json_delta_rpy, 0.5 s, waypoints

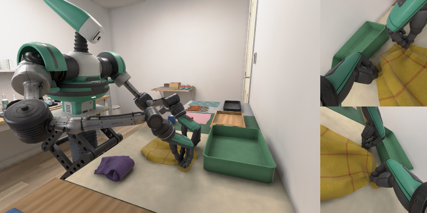R 581 -104 15, 2 0 -100, 64 77 1, 0, tips 13 48 124, 21 51 126, 4 47 125, -13 47 122, -28 48 109. L 589 36 15, 1 -3 -100, -98 22 -2, 0, tips 14 -38 124, 22 -49 125, 5 -49 125, -12 -47 122, -27 -49 109. Base. Camera 736 -625 352, -39 89 -22, 92 39 -4

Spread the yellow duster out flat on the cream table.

{"right": {"position": {"x": -2.0, "y": 1.6, "z": 25.3}, "rotation": {"roll": 0.0, "pitch": 0.3, "yaw": -0.1}, "thumb": {"thumb_x": 6.2, "thumb_y": 28.0, "thumb_z": -14.3}, "index": {"index_x": -1.1, "index_y": -16.8, "index_z": -7.8}, "middle": {"middle_x": 1.3, "middle_y": -8.8, "middle_z": -4.5}, "ring": {"ring_x": 0.0, "ring_y": 0.5, "ring_z": -0.1}, "little": {"little_x": 0.1, "little_y": 0.0, "little_z": 0.0}}, "left": {"position": {"x": -3.1, "y": 11.9, "z": 25.0}, "rotation": {"roll": 0.1, "pitch": 0.1, "yaw": 0.0}, "thumb": {"thumb_x": 4.4, "thumb_y": -31.9, "thumb_z": -15.4}, "index": {"index_x": -3.3, "index_y": 18.6, "index_z": -9.3}, "middle": {"middle_x": -0.1, "middle_y": 6.5, "middle_z": -3.2}, "ring": {"ring_x": 0.0, "ring_y": 0.1, "ring_z": 0.0}, "little": {"little_x": 0.1, "little_y": 0.0, "little_z": 0.0}}, "base": {"forward": 0.1, "left": 0.0, "turn_left": 0.0}}
